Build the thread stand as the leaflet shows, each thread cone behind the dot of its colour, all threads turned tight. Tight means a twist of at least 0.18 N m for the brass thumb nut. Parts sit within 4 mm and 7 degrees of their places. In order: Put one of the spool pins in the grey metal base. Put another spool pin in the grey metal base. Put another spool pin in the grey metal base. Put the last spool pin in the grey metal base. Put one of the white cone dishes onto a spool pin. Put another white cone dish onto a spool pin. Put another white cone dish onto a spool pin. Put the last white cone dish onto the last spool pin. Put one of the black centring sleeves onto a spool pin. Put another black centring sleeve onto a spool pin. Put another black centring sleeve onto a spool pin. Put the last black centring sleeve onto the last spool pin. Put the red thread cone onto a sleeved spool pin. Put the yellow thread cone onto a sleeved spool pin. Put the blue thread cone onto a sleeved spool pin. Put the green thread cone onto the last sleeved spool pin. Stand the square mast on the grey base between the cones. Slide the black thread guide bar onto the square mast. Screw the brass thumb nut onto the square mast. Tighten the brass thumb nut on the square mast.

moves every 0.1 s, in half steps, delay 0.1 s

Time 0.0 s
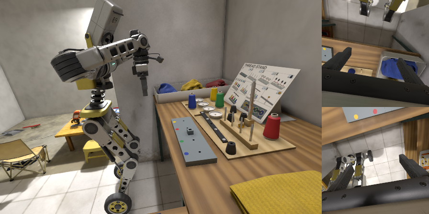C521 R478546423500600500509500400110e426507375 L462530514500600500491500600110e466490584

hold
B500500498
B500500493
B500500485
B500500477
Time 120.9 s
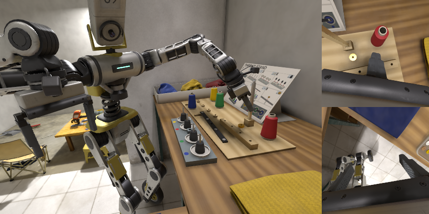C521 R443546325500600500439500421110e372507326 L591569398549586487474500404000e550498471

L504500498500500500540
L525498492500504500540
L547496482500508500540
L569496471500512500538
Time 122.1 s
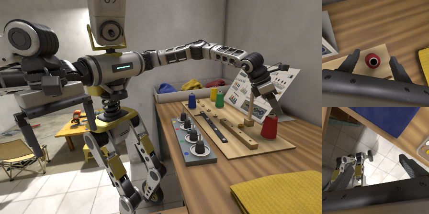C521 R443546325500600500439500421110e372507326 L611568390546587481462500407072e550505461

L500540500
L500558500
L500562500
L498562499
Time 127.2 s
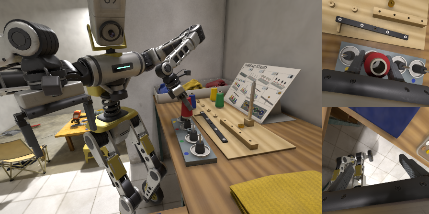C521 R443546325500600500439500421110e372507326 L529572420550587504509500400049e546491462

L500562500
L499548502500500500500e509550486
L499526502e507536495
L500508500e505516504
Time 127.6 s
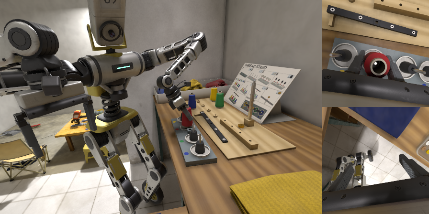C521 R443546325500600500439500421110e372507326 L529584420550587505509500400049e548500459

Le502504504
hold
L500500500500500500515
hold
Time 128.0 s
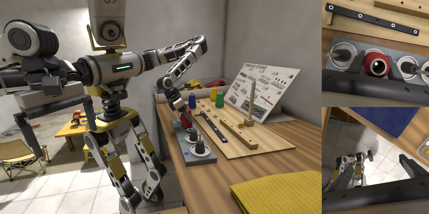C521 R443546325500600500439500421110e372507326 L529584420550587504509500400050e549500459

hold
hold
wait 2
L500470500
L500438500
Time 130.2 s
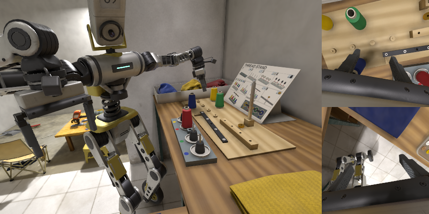C521 R443546325500600500439500421110e372507326 L565563477522597497468504405072e518523541

L559514594505520512500e478520510
L559514594505520512500e492506504
L559510594505520512500e500498500
L558512596505520512500e508494496
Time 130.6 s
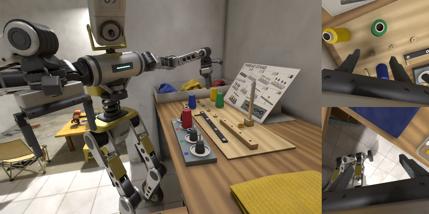C521 R443546325500600500439500421110e372507326 L579566500510599497452502412072e514526542

L561512596505520512500
L559510591505520512500
L551508579505516509500
L541506560505512507500
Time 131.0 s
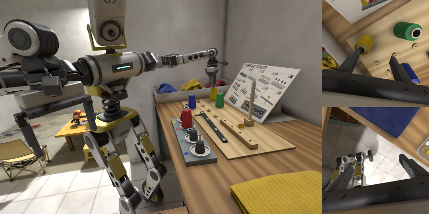C521 R443546325500600500439500421110e372507326 L589569517502600498442500418072e519522540

L524502533505508504500
L509500511
hold
hold
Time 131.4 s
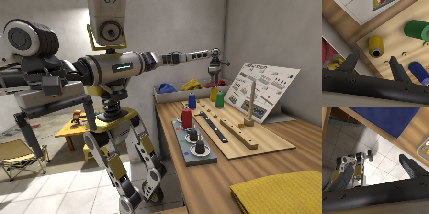C521 R443546325500600500439500421110e372507326 L592569522500600500440500420072e522519538

L500518497
L498538496
L498556499
L500562500
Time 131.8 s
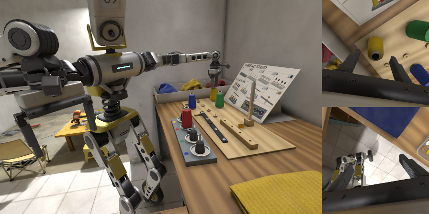C521 R443546325500600500439500421110e372507326 L592576521500600500440500420072e522520538

L500562500
L500556500
L500542500
L500526500
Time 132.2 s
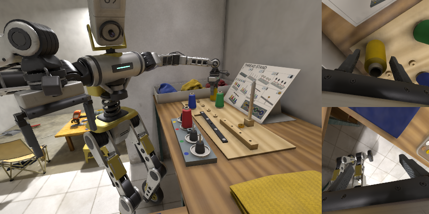C521 R443546325500600500439500421110e372507326 L592588521500600500440500420072e523519538

L500512500
L500504500
hold
L500500500500500500460
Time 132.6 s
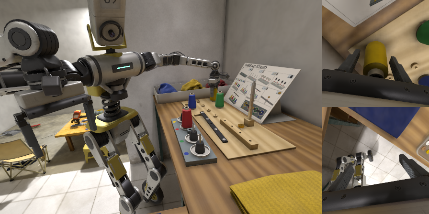C521 R443546325500600500439500421110e372507326 L592590521500600500440500420072e523519537

L500500500500500500460
L500500500500500500460
L500500500500500500490
L500500500500500500490
L500500500500500500490
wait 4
L498472496
L494446492
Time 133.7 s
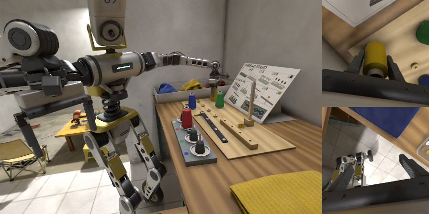C521 R443546325500600500439500421110e372507326 L591589521500600500440500420051e523519538

L479432475
L464432456
L448448438
L437466426499502502500
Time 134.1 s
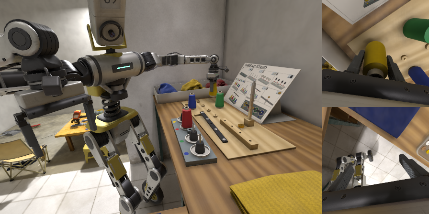C521 R443546325500600500439500421110e372507326 L586575514501600500440501420051e518521541

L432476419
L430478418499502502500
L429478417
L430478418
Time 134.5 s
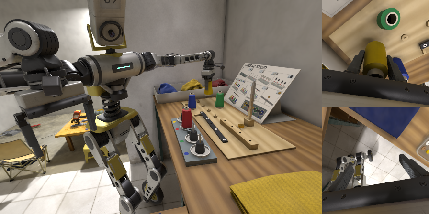C521 R443546325500600500439500421110e372507326 L572570497501600500439501421051e515522542

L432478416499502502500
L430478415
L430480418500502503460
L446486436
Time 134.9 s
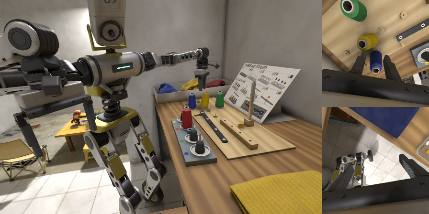C521 R443546325500600500439500421110e372507326 L557565480501600500438501422041e520519540

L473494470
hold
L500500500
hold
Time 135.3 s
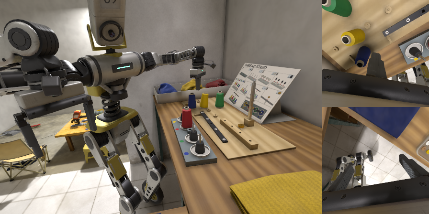C521 R443546325500600500439500421110e372507326 L552563474500600500437500422000e521518539

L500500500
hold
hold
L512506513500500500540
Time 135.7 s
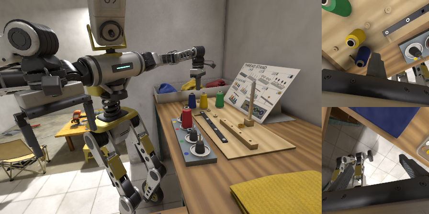C521 R443546325500600500439500421110e372507326 L552563474500600500437500422000e521518539

L527514530500498500540
L539520546500496500540
L547522553500496500532
L542520546
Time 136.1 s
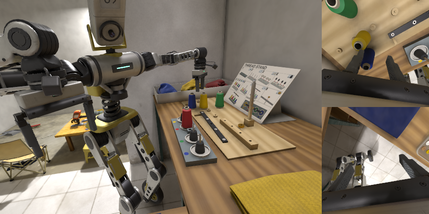C521 R443546325500600500439500421110e372507326 L558566481499600500439500421071e518519541

L531514534
L517508520
L505502507
hold
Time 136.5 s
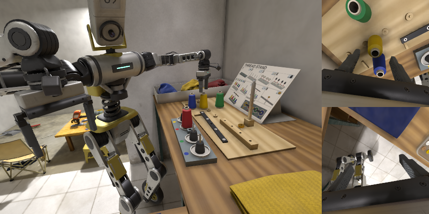C521 R443546325500600500439500421110e372507326 L564569488499600500439500420072e517520542

hold
L498518499501498498500
L500540497
L500556500
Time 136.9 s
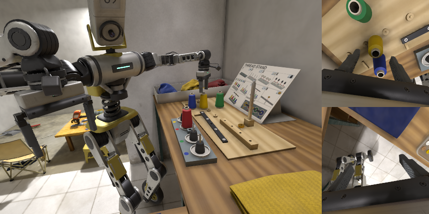C521 R443546325500600500439500421110e372507326 L563572487500600501440500420072e516519542

L500562500
L500560500e503504497
L500554500
L500540500498500499500
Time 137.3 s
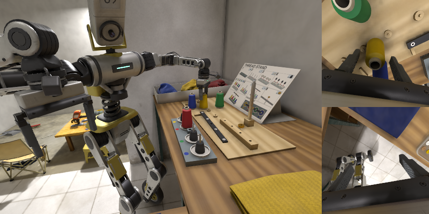C521 R443546325500600500439500421110e372507326 L563584487500600501440501420072e517520541

L500528500
L500514500
hold
hold
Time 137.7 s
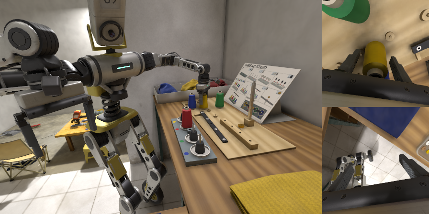C521 R443546325500600500439500421110e372507326 L563590487500600500440500420072e518519541

L500498500500500500460
L500498500500500500460
L500500500500500500460
L500500500500500500490
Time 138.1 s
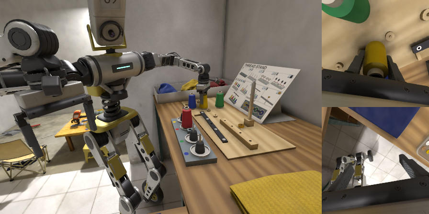C521 R443546325500600500439500421110e372507326 L563589487500600500440500420049e518519541

L500500500500500500490
L500500500500500500490
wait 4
L500476497
L497450495
L486432483
L472428468
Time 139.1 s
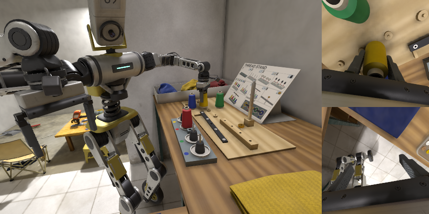C521 R443546325500600500439500421110e372507326 L563583486500600500440500420049e517519542

L459436452500502500500
L448450438
L442458433500502503500
L440462431
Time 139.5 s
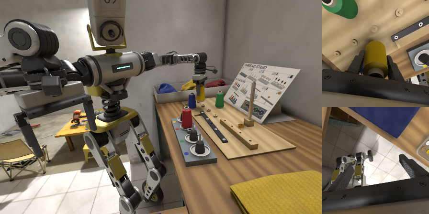C521 R443546325500600500439500421110e372507326 L553570475501600500439501421049e521517539

L440464429500502500500
L440464429500504500500
L438466427
L438474427499502502500e553460440
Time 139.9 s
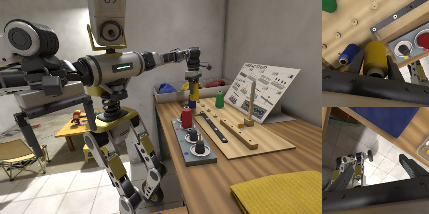C521 R443546325500600500439500421110e372507326 L540562460500600501438501422049e532512529

L437490426e554454430
L440504429500502500500e552456423
L450516442
L462518458
